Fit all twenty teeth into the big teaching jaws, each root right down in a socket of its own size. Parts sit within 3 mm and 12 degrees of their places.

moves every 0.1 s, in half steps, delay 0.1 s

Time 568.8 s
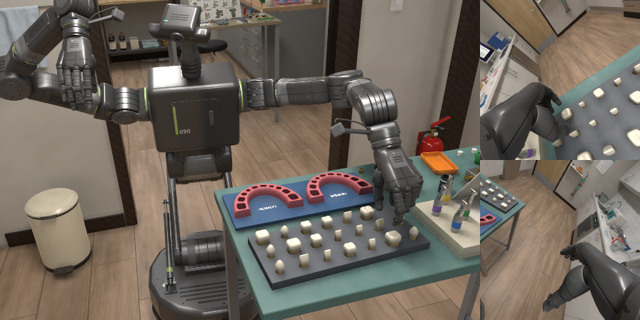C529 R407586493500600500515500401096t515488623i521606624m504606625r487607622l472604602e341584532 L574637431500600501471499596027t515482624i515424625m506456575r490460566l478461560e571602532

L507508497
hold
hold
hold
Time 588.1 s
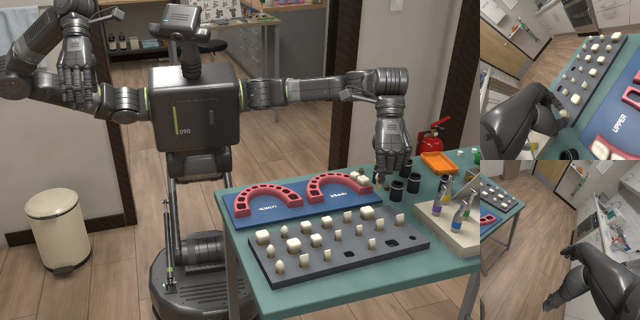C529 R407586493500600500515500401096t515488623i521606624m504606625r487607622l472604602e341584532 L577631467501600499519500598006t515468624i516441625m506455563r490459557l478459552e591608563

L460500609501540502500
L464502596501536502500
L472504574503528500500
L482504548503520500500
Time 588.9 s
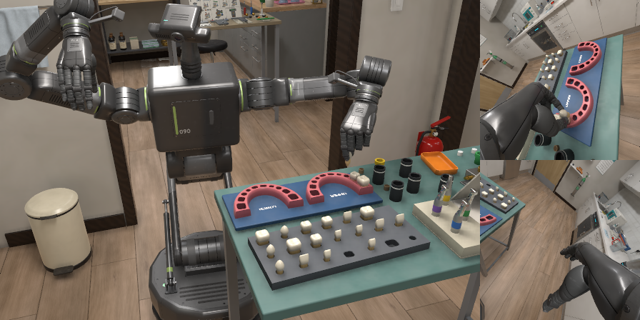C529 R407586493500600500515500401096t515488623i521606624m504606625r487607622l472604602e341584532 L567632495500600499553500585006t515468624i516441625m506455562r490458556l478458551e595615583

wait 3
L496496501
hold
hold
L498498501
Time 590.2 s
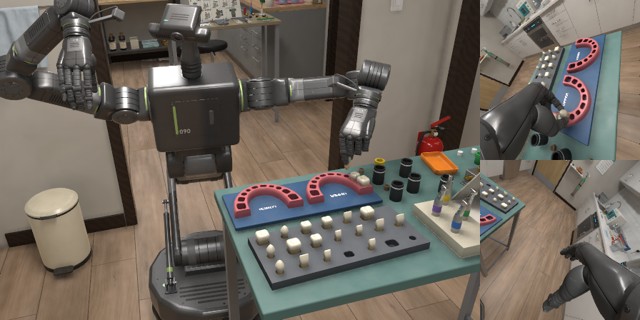C529 R407586493500600500515500401096t515488623i521606624m504606625r487607622l472604602e341584532 L566637494502600505553495585006t515468624i516441625m506455562r490458556l478458551e595615582

L498526501
L500520503
L500514503
L500512503
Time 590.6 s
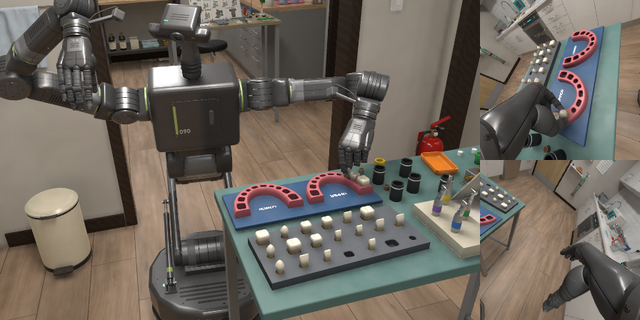C529 R407586493500600500515500401096t515488623i521606624m504606625r487607622l472604602e341584532 L566643494502600507553493585006t515468624i516441625m506455562r490458556l478458551e595616582

L498506501
hold
hold
L498498501500498500500t501495499i501504499
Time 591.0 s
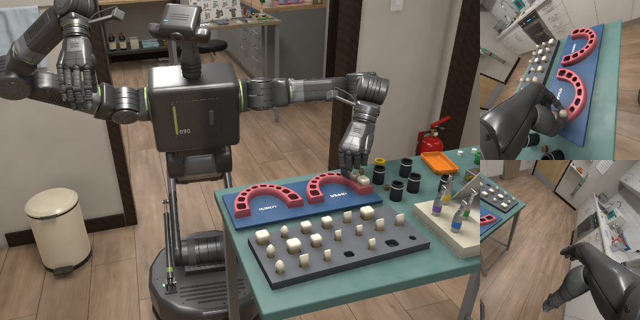C529 R407586493500600500515500401096t515488623i521606624m504606625r487607622l472604602e341584532 L567645494502600507553493585006t515468624i516441625m506455562r490458556l478458551e595616583

Lt500499500i500501500
Lt500501500i500499500
L498496501t500501500i499498500
L500490503t500502500i499498500
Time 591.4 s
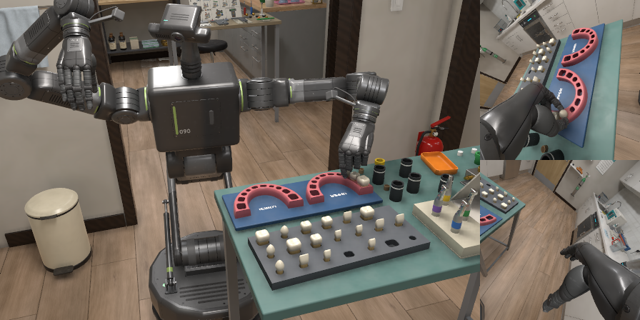C529 R407586493500600500515500401096t515488623i521606624m504606625r487607622l472604602e341584532 L566645494502600507552493585008t515470624i516440625m506455562r490458556l478458551e595616583

L498480501t500503500i500497500
L499468498499496498500t500505500i500493500m500501504r500500503l501502502
L499460493499492498500m500500505r500501504l500501503
L497462474498482501500m500503506r500503505l501502506e498482476
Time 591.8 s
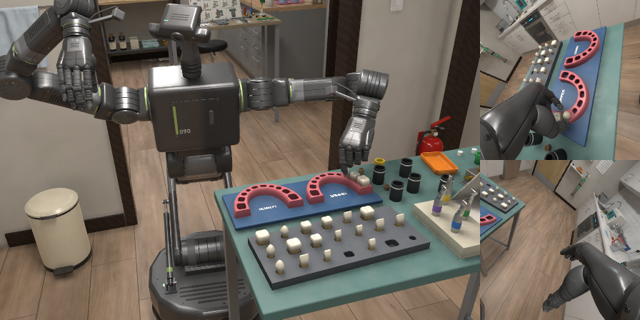C529 R407586493500600500515500401096t515488623i521606624m504606625r487607622l472604602e341584532 L567641494503600506551493586014t515474624i515434625m506455564r490458558l478459552e595616582

L495468450498472501500i499498500m500501506r500501506l500501504e494478461
L495480417497466500500m500499504e489472435
L495492391497462500500i500499500m500499504r500499503l500500502e480472418
L495496379497460500500r500500502e472472407
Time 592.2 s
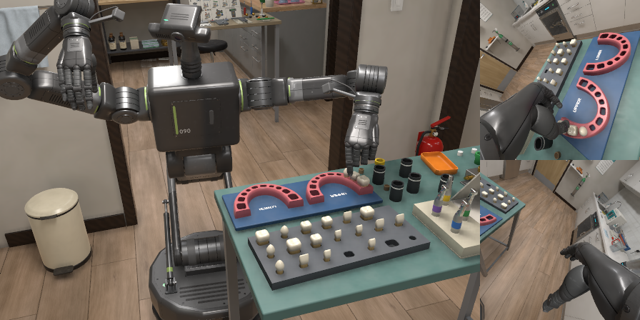C529 R407586493500600500515500401096t515488623i521606624m504606625r487607622l472604602e341584532 L566635481501600506532494595017t515476624i515431625m507456571r490460564l478460557e594611573

L495496376494460499500e463474404
L494498374493460498500m500500502l500500501e455474403
L493498377495460497500r500500501
L493500377496460498500
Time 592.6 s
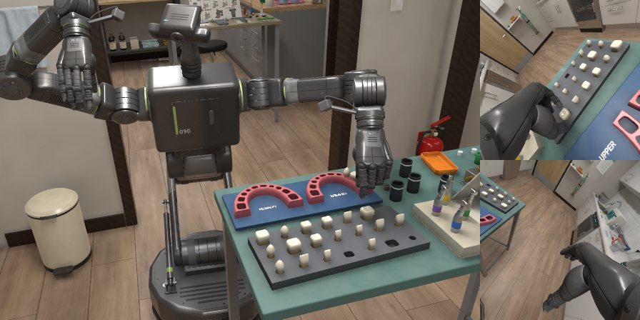C529 R407586493500600500515500401096t515488623i521606624m504606625r487607622l472604602e341584532 L565635454499600504504496600017t515476624i515430625m507456574r490460566l478460558e586606553

L495502379496462498500
L496512396495464497500l501501501
L496522418495470497500
L498522450496480498500
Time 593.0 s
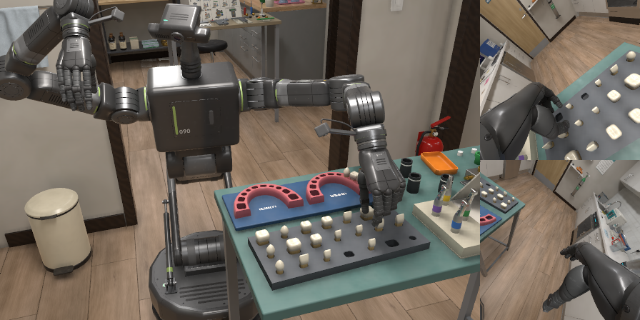C529 R407586493500600500515500401096t515488623i521606624m504606625r487607622l472604602e341584532 L564637431500600502478498597017t515476624i515430625m507456574r490460566l479461559e571603532

L500516474497488500500
L501508492
hold
L501500502
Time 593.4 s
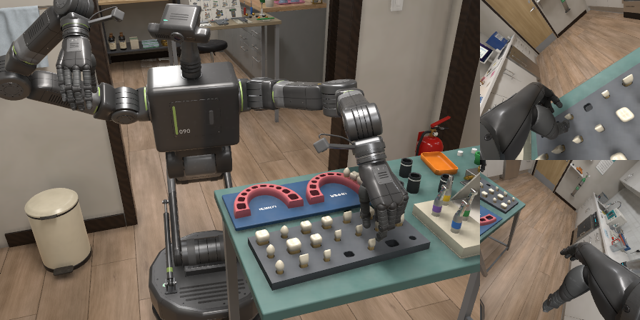C529 R407586493500600500515500401096t515488623i521606624m504606625r487607622l472604602e341584533 L564640425499600500470500595017t515476624i515430625m507456574r490460566l479461560e565604526

hold
L501502502t500498500i499502500
L500524503t500496500i499504500e504504502
L501544504t500496500i500504500
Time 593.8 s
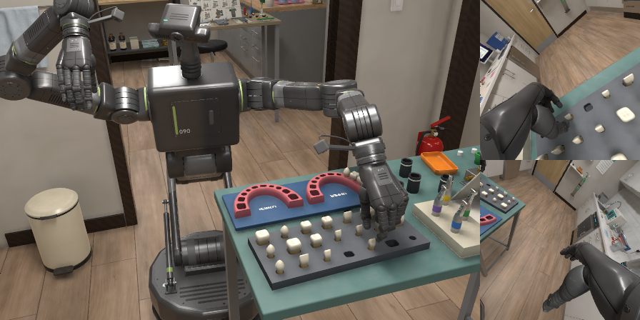C529 R407586493500600500515500401096t515488623i521606624m504606625r487607622l472604602e341584533 L564641425500600500470500596016t515475624i515431625m507456574r490460566l479461560e565605526

L503538503t500496500i500505500
L501520502t500496500i500505500
Lt500496500i500505500
L500500503t500497500i501505500
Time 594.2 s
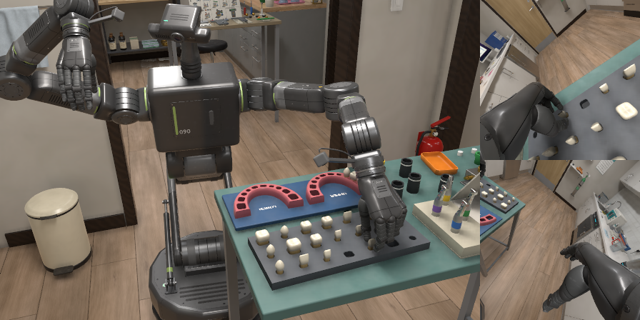C529 R407586493500600500515500401096t515488623i521606624m504606625r487607622l472604602e341584532 L564648425500600500470500596008t515470624i515437625m507456574r490460566l479461560e567607527

Lt500496500i501505500
Lt500496500i501505500
Lt500496500i500505500
Lt500498499i500504499r500500499
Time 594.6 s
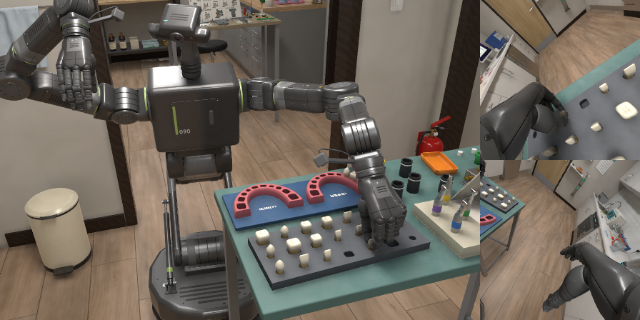C529 R407586493500600500515500401096t515488623i521606624m504606625r487607622l472604602e341584532 L564648425500600500470500596003t515467625i516441626m507456574r490460566l479461560e567607527

Lt501493498i501507497m500500498r500500498l500499498
L500496503t501489496i502511495m500500497r500500497l501500497
L500482503i502510496m500500497r500500497l501500497
L500464503t501488496i502510497m500500497r500500497l501500497
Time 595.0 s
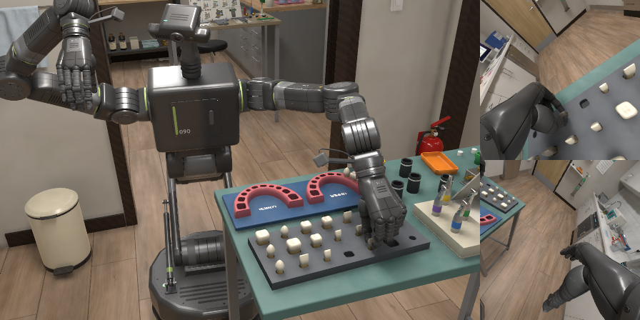C529 R407586493500600500515500401096t515488623i521606624m504606625r487607622l472604602e341584532 L564648425500600500470500596001t515466624i516444625m507456572r490460564l479461557e567607527

L499448508499504498500m500500497r500500497
L498442520499510498500m500500497r500500497l500500498
L500446541500516500500i501511496m500500497r500500497l500500498
L499456565501522502500
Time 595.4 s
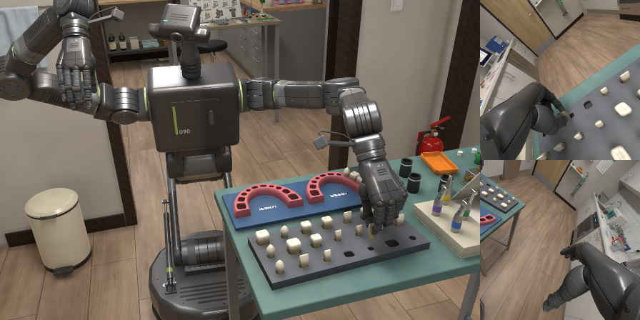C529 R407586493500600500515500401096t515488623i521606624m504606625r487607622l472604602e341584532 L564638428500600500475500597001t515465624i517443626m507456569r490460561l479461555e567604528

L498466594500526500500t502489497m500500497r500499497l500499498e566490575
L497474618500528500500e575498596
L497486631501530502500m500500497l500499498e572512602
L497494631501530502500m500500497r499499499l500499499e563524603
